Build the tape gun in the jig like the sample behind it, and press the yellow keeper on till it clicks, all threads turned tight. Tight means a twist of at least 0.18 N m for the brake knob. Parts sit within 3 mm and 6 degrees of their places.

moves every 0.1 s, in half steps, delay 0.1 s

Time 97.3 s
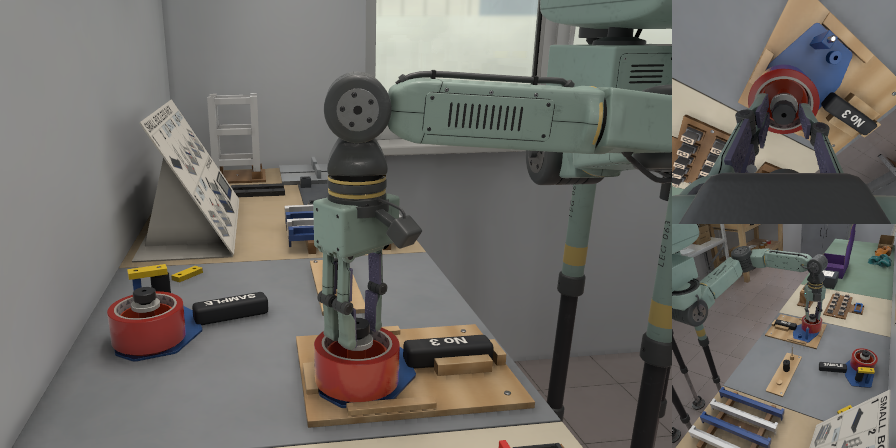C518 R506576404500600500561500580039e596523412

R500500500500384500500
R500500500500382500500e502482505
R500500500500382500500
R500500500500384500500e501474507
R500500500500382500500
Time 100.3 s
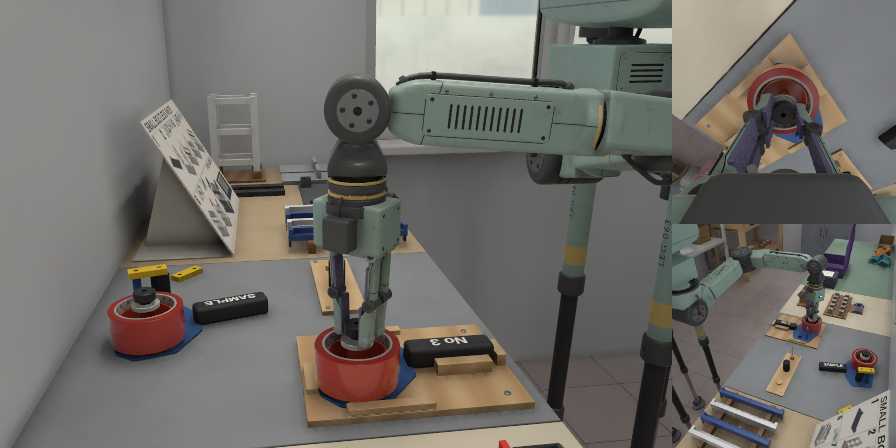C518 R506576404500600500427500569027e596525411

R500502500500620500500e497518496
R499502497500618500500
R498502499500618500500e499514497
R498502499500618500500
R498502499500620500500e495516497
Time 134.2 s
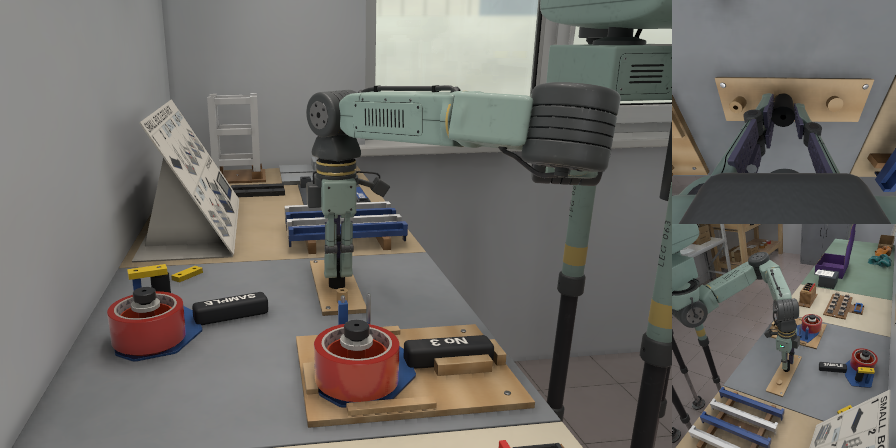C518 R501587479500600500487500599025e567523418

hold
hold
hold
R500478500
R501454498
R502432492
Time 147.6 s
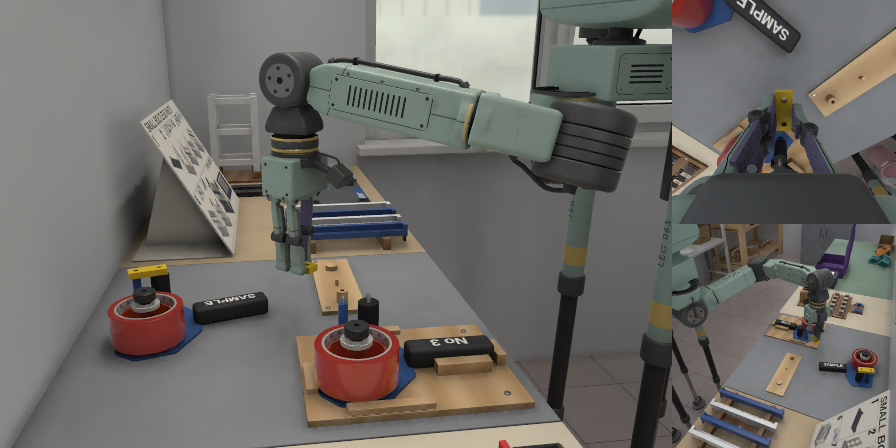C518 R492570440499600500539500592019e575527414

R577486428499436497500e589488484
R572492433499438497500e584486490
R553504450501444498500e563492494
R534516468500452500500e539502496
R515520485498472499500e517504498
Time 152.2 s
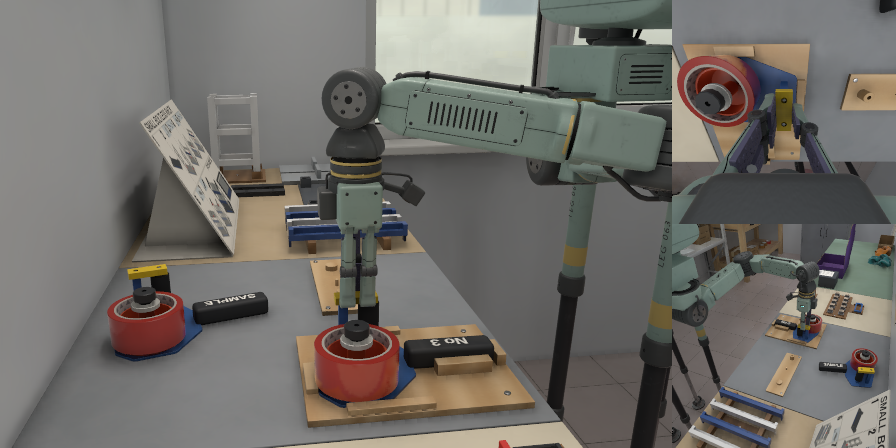C518 R507576427500600500488500599019e594529410

hold
R500498500
R500482500e501484503
R500462500
R503444499
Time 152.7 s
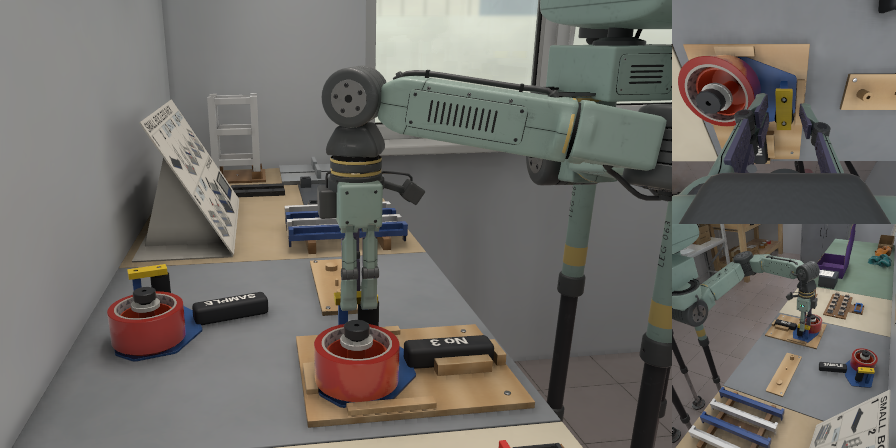C518 R506574427500600500488500599040e594526411

R508436502
R520430502e514466508
R534432505e525466509
R547436506e539470508
R557442509e546476508
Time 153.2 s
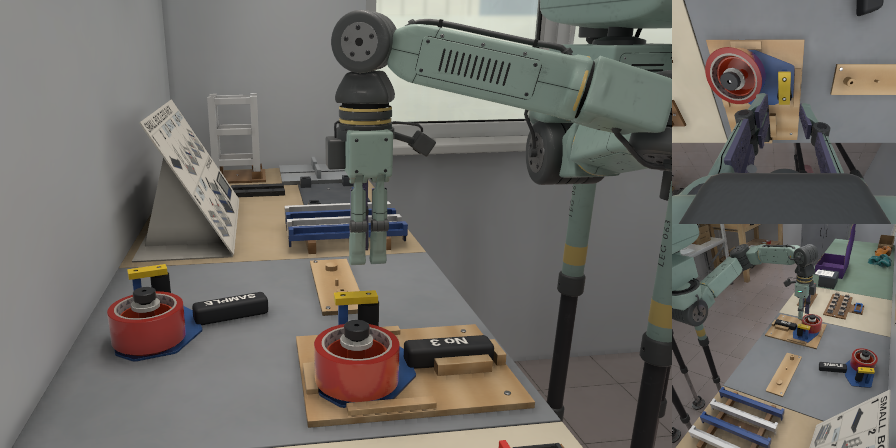C518 R512557428500600500488500599040e599518413

R560446508e550476509
R557450509
R545460505
R532474504
R515488502
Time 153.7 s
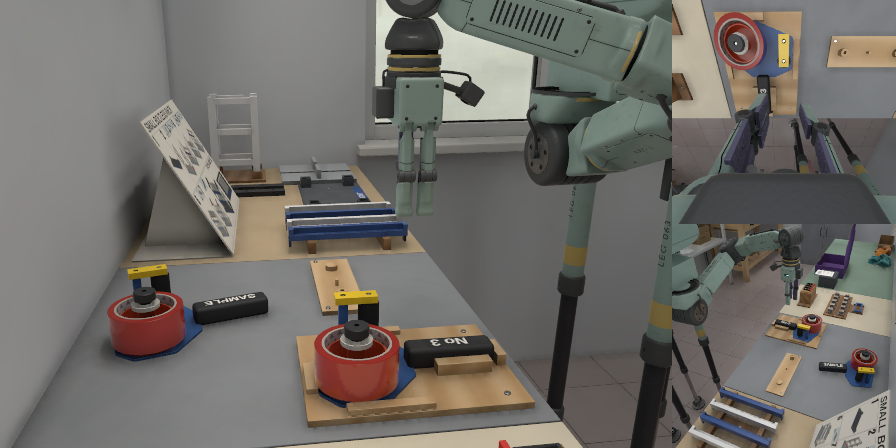C518 R526544430500600500488500599040e609514415

hold
R500500500
hold
hold
hold
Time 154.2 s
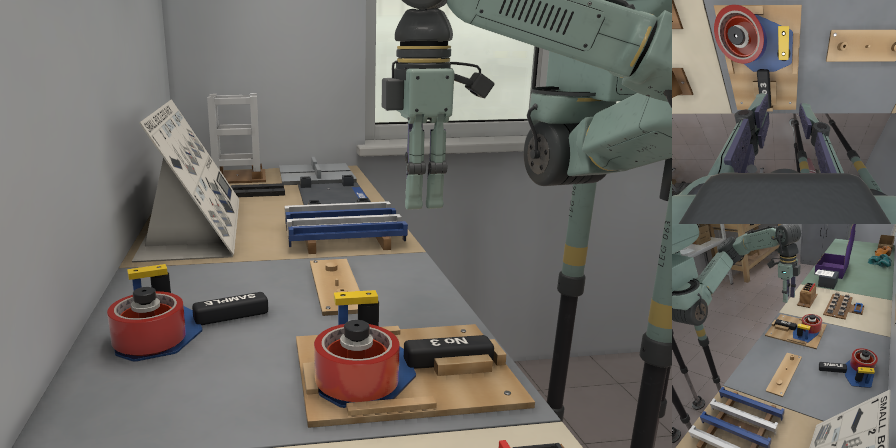C518 R526543430500600500488500599040e610514415

hold
hold
hold
hold
hold
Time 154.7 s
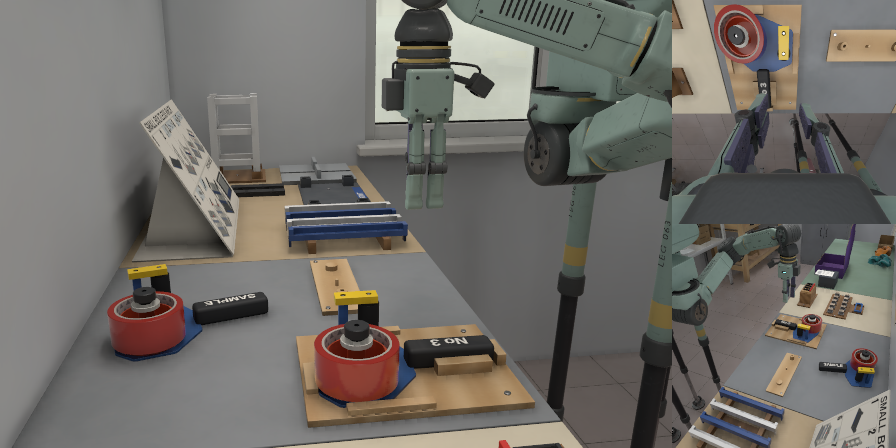C518 R526543430500600500488500599040e610514415

done
